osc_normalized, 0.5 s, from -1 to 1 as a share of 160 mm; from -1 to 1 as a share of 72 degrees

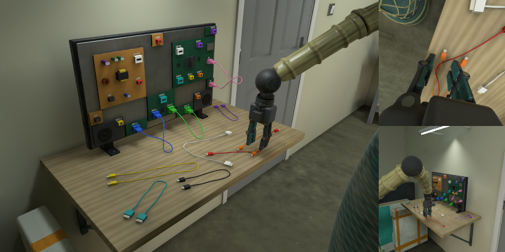R 616 -199 51, -1 7 -100, 97 23 1, 40. Camera 14 575 589, 71 -54 -45, -60 -80 1

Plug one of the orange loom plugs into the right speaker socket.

[0.007, -0.027, -0.087, 0.000, 0.000, -0.007, 0.61]
